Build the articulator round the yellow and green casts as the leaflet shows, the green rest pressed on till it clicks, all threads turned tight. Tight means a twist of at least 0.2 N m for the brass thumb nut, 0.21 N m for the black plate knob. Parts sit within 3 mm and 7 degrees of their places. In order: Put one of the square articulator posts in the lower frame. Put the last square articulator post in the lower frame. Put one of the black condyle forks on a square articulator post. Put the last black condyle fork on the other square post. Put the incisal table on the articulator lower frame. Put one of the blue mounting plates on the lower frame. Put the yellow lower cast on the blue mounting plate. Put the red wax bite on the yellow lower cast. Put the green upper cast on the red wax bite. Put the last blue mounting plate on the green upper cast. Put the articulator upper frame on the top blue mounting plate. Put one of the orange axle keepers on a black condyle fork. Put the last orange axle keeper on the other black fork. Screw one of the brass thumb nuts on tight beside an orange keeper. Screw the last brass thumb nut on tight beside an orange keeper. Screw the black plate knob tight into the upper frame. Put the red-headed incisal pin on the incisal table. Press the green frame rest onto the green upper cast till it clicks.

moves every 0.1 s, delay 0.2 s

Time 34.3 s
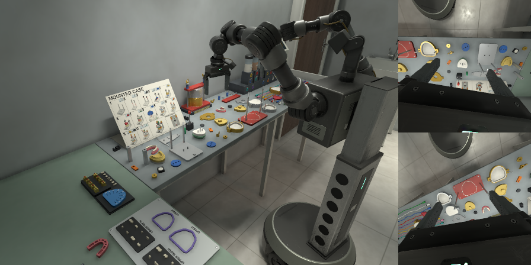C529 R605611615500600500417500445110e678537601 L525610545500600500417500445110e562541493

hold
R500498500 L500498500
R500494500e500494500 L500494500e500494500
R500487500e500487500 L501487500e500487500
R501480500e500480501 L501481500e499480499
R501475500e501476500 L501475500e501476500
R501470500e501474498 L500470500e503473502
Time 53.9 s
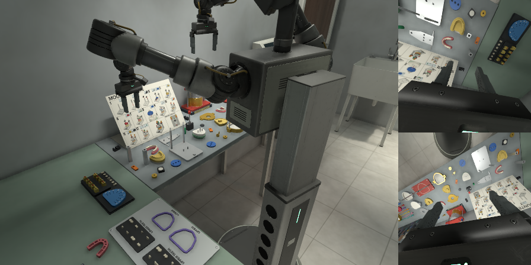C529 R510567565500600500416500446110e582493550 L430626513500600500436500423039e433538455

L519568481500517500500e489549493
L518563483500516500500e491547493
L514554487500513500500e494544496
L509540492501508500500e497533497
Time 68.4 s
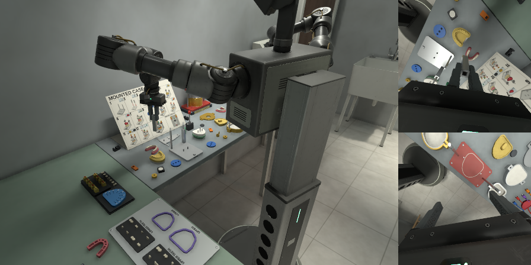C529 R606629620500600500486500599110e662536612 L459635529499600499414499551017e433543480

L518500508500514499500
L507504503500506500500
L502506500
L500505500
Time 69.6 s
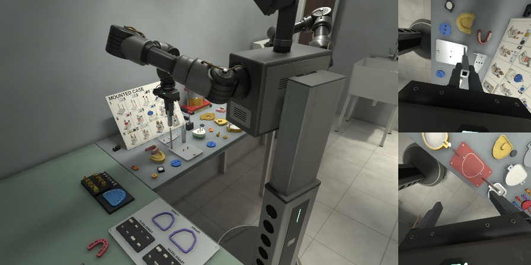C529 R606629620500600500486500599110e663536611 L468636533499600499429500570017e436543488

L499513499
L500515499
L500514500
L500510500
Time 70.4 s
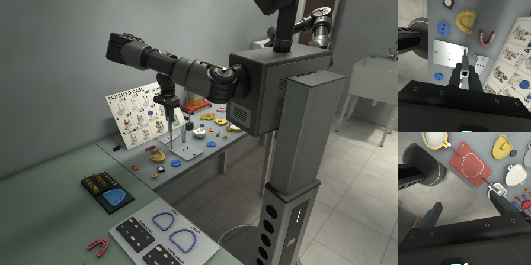C529 R606629620500600500486500599110e663536611 L468644533500600500428500570017e434548490

L500510500
L500523500
L500537500e498523510
L500544500e499528512
L500547499e500531512
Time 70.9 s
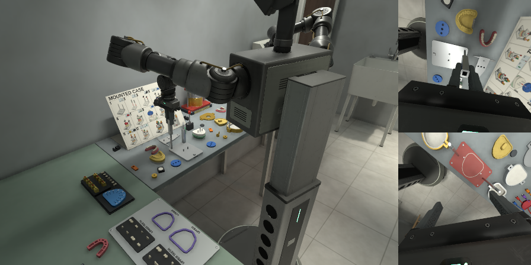C529 R606629620500600500486500599110e663536611 L468651533500600500428500570017e434553492

L500545499
L500534499
L500522499
L500510499
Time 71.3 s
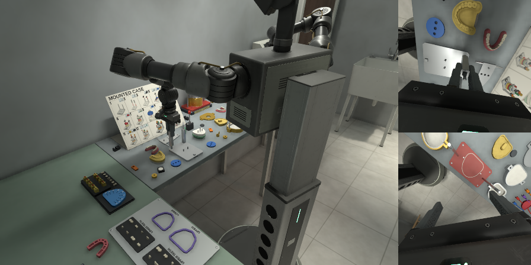C529 R606629620500600500486500599110e662536612 L468668533500600499428501570017e434565495

hold
hold
hold
L500502499500500500511
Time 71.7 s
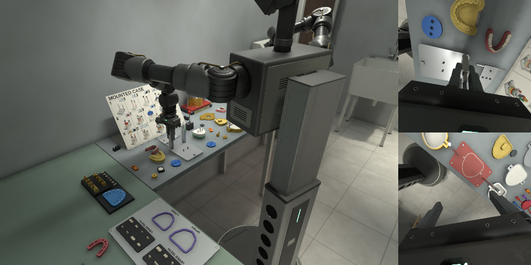C529 R606629620500600500486500599110e662536612 L468670533500600500428500570017e434566496

hold
hold
hold
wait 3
L500499500
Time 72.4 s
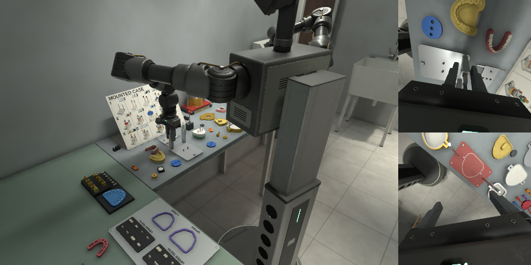C529 R606629620500600500486500599110e662536612 L468671533500600500428500570028e434567496

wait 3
L499493500
L498484499
L495471497500498500500
L491461493500495500500
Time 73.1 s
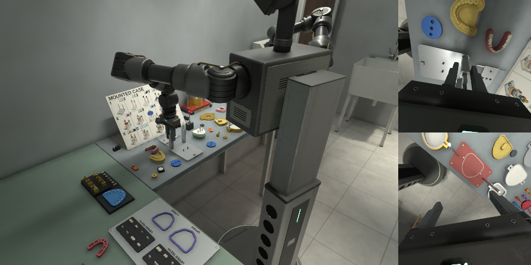C529 R606629620500600500486500599110e662536612 L467668533500600500428500570028e434565495

L485450489500491500500e495466472
L478444484500488500500e495462462
L474441482500486500500e496462456
L474443481500485500500e497468454
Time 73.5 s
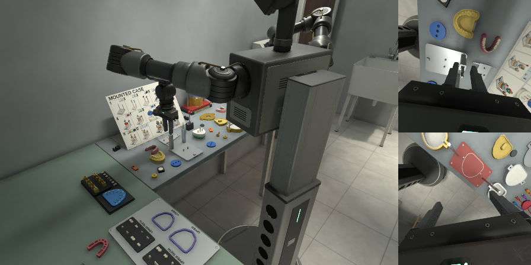C529 R606629620500600500486500599110e662536612 L463654530500600500423500564028e432553485

L475448482500486500500e500473459
L479457484500488500500
R500500500 L484475489499491500500
L489491493499494500500
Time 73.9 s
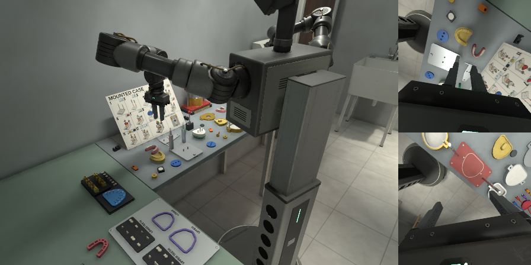C529 R606629620500600500486500599110e662536612 L454633523500600501413500549028e431543469

hold
hold
hold
hold
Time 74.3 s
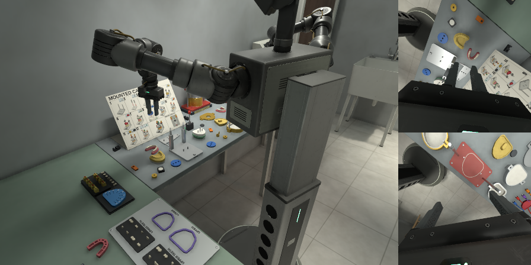C529 R606629620500600500486500599110e663536612 L450629521500600500409500542028e431542466

hold
B500500503
B500500509
B500500517
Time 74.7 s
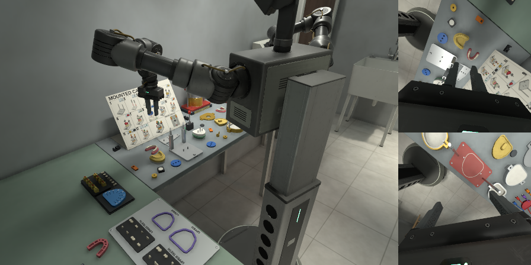C529 R606629620500600500486500599110e662536612 L450629521500600500409500543028e431542466

B500500524
L499500498500499500500 B500500530
B500500537
R499500500 B500500544
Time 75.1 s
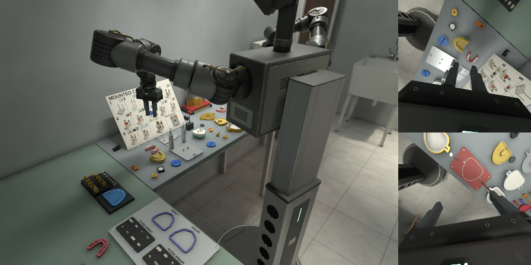C529 R599629621500600500481500598110e654536616 L448629514500600500407500538028e432542456

B500500549
B500500555
R499499499 L499500499 B500500561
R499499499 B500500566
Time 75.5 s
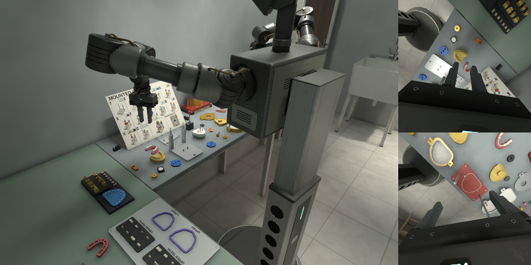C529 R578629621500600499467500594110e634536624 L445629493500600500403500523028e437542435

B500500569
B500500573
L501500499 B500500577
B500500581
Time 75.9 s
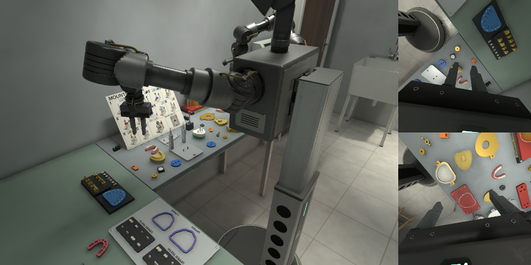C529 R553629618500600499451500587110e604536631 L444629468500600500400500506028e449542406

R500500499 B500500583
B500500585
B500500588
B500500588
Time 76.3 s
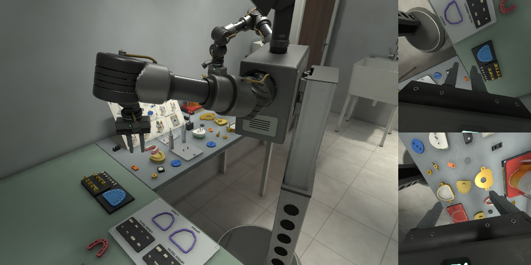C529 R522629606500600499432500573110e568536631 L451629435500600500402500482028e470542376

B500500591
B500500590
B500500587
B500500588
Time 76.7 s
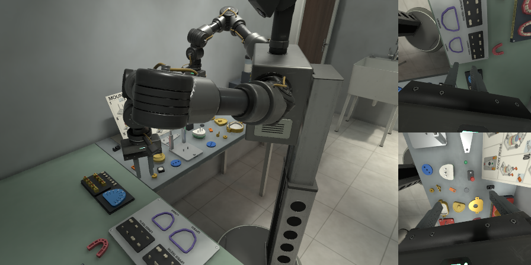C529 R491629586500600499416500554110e530536622 L467629402500600500409500458028e500542350

B500500586
B500500584
B500500582
B500500577
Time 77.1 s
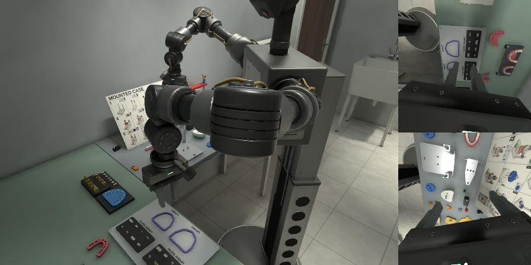C529 R465629555500600499404500528110e496536603 L493629372500600500425500434028e535542333

B500500574
R500500501 B500500571
B500500565
B500500559
